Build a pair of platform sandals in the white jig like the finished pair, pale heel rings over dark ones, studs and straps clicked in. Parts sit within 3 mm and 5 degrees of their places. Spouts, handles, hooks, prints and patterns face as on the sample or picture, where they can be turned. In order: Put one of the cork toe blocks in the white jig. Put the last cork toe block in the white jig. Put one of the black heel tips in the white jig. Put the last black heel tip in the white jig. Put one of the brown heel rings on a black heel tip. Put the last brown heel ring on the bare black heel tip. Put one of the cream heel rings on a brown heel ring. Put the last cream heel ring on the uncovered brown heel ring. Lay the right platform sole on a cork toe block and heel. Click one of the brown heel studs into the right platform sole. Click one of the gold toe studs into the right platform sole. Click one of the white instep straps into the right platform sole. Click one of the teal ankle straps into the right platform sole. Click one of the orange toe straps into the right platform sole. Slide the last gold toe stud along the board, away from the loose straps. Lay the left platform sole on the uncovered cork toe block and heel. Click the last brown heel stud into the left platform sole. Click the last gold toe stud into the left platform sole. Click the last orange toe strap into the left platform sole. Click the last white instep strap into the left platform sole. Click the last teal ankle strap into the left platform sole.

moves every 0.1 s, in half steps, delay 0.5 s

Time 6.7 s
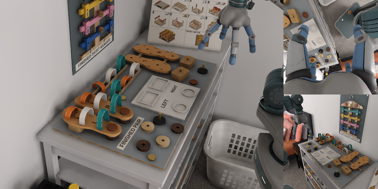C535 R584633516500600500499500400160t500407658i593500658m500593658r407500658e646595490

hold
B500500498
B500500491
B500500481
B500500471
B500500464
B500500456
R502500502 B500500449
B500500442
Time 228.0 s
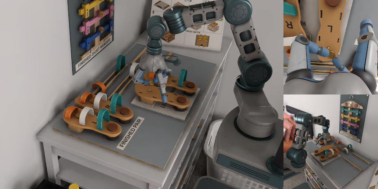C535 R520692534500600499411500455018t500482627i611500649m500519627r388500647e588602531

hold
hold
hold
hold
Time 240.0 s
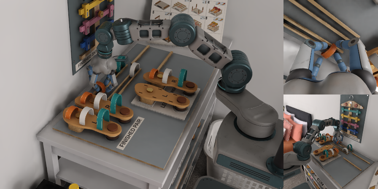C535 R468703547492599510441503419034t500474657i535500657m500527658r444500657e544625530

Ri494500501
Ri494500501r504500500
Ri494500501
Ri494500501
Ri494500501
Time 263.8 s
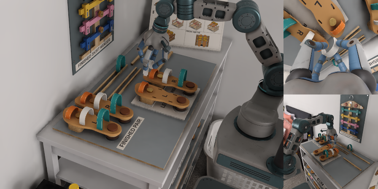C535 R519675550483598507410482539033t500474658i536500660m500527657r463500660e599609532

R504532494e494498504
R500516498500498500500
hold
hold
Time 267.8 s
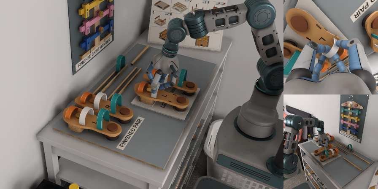C535 R527689532483598507411482542009t500487652i535500659m500516653r464500659e606602525

Ri460500480r540500481
hold
Rt500507496i459500479m500480487r541500480
Rm500479487r541500479
R502524500
R502518500
R504510500
R504502500
R504496500
R502496500r541500480
Rm500480487r540500480
R500498500
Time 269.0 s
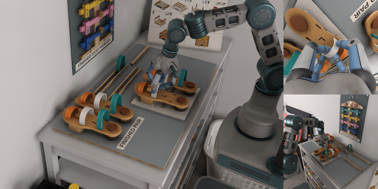C535 R527689532483598507411482542008t500489651i534500659m500515653r464500658e606602525

Ri460500480m500481488r540500481
hold
hold
hold
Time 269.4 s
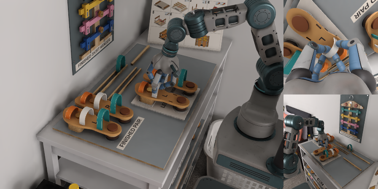C535 R528689532484598507411483542008t500488652i534500659m500515653r464500658e607602525

R500502500i461500481r539500481
hold
R500502500
Rt500507496
Rm500482488
hold
Rt500492500i484500494m500502498r516500494
Rt500489500i510500500m500506499r490500500
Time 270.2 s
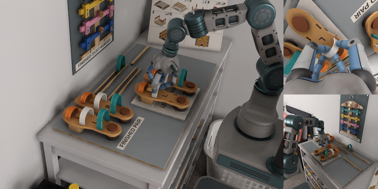C535 R528689532484598507411483542008t500488652i534500659m500515653r464500658e607602525

Rt500490498i509500499m500506499r491500499
Rt500495500i509500499m500506499r491500499
Rt500500502i509500500m500508500r491500500
Rt500500505i505500500m500506503r496500500
Rt500498505m500501503
Rm500497502
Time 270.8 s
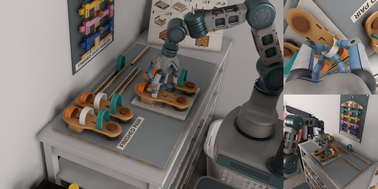C535 R528689532484598507411483542021t500480651i538500658m500520653r461500658e607602525

Rt500498502m500498502
Rm500500503
Rt500499501m500501502
Rm500501501
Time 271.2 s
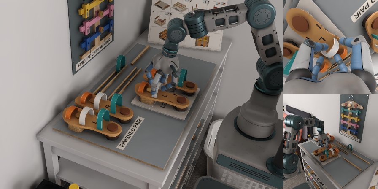C535 R528689532484598507411483542031t500477654i547500658m500527654r452500658e607602525

hold
R500498500
R500484500
R498466502
R493446512
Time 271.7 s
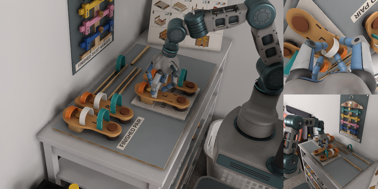C535 R528689532484598507411483542033t500474658i547500658m500526657r452500658e607602525

R482436529
R463454554500500502500
R447482577502498502500
R439502590502498502500
R437508592502500504500e442532536
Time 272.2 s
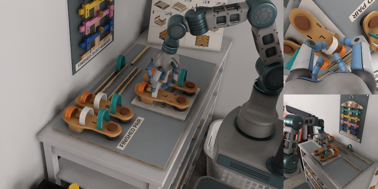C535 R527684532484598507411482542033t500474658i547500658m500526657r452500658e607601525

R440508594502500506500e442536540
R439510592502498506500
R437512592504498506500
R439510592
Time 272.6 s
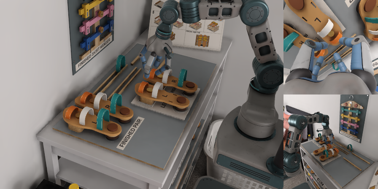C535 R519676545483598507411482541033t500474658i548500658m500526657r452500658e603602530

R439508592502500506500
R439512590502500506500
R445518581
R452524569502498504500e448544539
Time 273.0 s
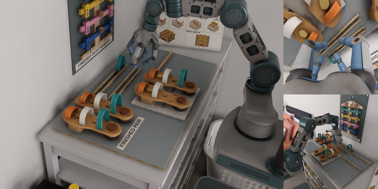C535 R504678567480598508411478540033t500474658i548500658m500526657r452500658e586610541

R469530546e471538526
R485530523
R494518506
hold
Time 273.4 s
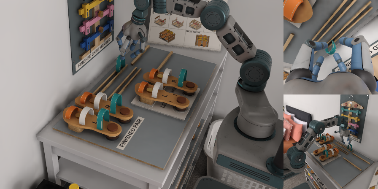C535 R492681586478597509411476539033t500474658i548500658m500526657r452500658e572619551

hold
hold
hold
hold
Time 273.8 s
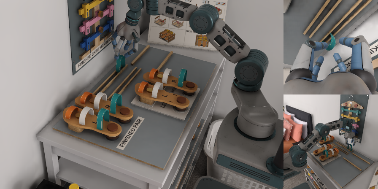C535 R487686592477597509411475538033t500474658i548500658m500526657r452500658e568624555

hold
R500516500502500500500
R500530500
R500532498
R498524500
R500514500
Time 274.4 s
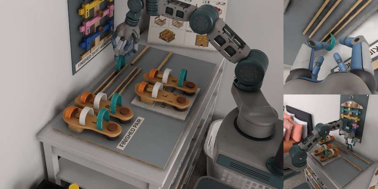C535 R487686593476597510411474538033t500474658i548500658m500526657r452500658e568624555

hold
hold
hold
Ri489500500r511500500
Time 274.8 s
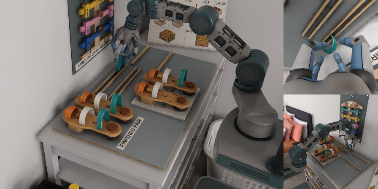C535 R487692592476597510411474538033t500474658i548500658m500526657r452500658e568626555

Ri494500502r506500502
Ri494500502r506500502
Ri493500502r506500502
Ri491500500r508500501
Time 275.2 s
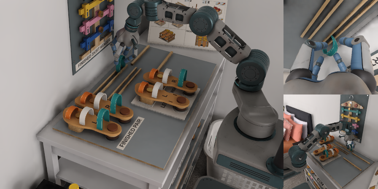C535 R487693592476597510411474538033t500474658i548500658m500526657r452500658e568626555

Ri490500499r509500500
Ri489500499r511500499
Ri489500498r511500498
Ri489500498r512500497
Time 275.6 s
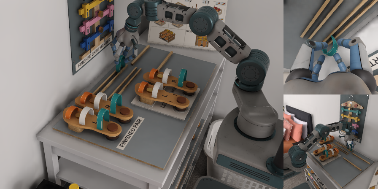C535 R487693592476597510411474538033t500474658i540500660m500526657r459500659e568626555

Ri488500497r512500497
hold
hold
R500490500r512500496
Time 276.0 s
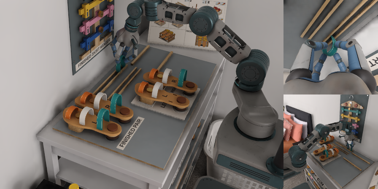C535 R487693592476597510411474538033t500474658i530500660m500526657r468500660e568626555

R502476498
R511456487
R524442472
R545440447500502500500
R560446426e571450456
R569452416e585452449
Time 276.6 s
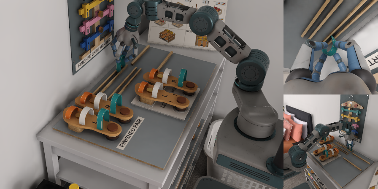C535 R487691592476597510411474538033t500474658i530500661m500526657r469500661e568625554

R573456413
R573460413
R573458413
R573458413498502498500
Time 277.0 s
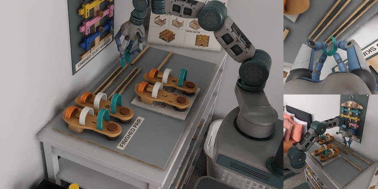C535 R494680584476596511412474539033t500474658i530500661m500526657r469500661e574618550

R573460411
R575464411
R575468409
R575478409500502498500e576480463
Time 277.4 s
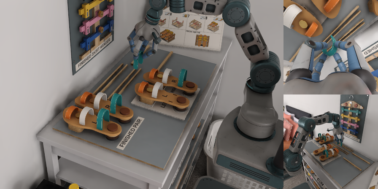C535 R509671566476596511412473539033t500474658i530500661m500526657r469500661e592608539

R575490409e574482471
R571518414e566484490
R560548428e551488507
R535572456e523494515
